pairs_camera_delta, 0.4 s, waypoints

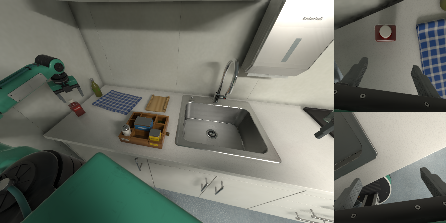R 611 106 388, 0 74 67, 87 33 -36, 110. L -561 -86 664, -17 60 78, 69 -49 53, 82. Base. Camera 558, 0 -74 -68

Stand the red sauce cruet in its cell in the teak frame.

R: position x=+1 y=+0 z=+0 | L: position x=-44 y=-5 z=+27 rotation rx=+2.2 ry=-9.7 rz=-4.6 | base forward=+0 left=+0 turn_left=+0.0
